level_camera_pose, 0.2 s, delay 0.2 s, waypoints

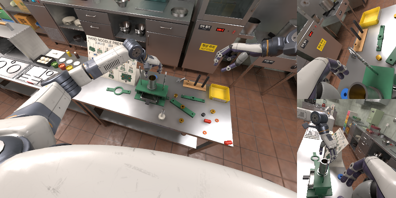R 327 357 401, -43 90 -8, -66 -26 70, 26, tips 15 26 124, 24 67 125, 7 67 125, -10 40 66, -21 39 60. L 25 507 501, -2 100 3, -88 0 -47, 72, tips 15 -4 125, 23 -92 126, 6 -90 126, -10 -39 70, -21 -38 61. Base. Head 9 58. Camera 1501, 0 85 53, 100 0 0
R582589350457590492434474570026t500500500i500500500m500500500r500500500l500500500 L506627375498600503412500453072t500500500i500500500m500500500r500500500l500500500 B500500500 E500500

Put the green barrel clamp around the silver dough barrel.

R582589350457590492433475570028 L506627375499600503412500453096t500515499i498486499m498484500r496439552l493439544
